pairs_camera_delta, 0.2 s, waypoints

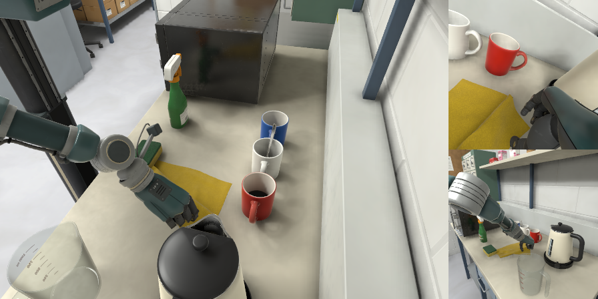R -99 150 694, 12 60 79, 86 33 -38, 24, tips 15 20 125, 15 74 125, 6 44 74, -10 40 66, -21 39 60. Camera 621, -1 -73 -69

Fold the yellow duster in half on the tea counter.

position x=+0 y=+11 z=+11 rotation rx=+0.0 ry=+0.1 rz=+0.0 thumb thumb_x=+0 thumb_y=+0 thumb_z=+0 index index_x=+0 index_y=+0 index_z=+0 middle middle_x=+0 middle_y=+0 middle_z=+0 ring ring_x=+0 ring_y=+0 ring_z=-1 little little_x=+0 little_y=+0 little_z=+0
